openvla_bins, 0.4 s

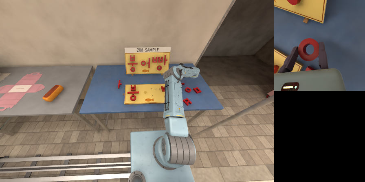R 406 -176 968, -45 -8 89, 81 -46 36, 55. Camera 1515, 0 -62 -78

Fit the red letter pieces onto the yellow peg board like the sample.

75 141 87 129 140 143 161
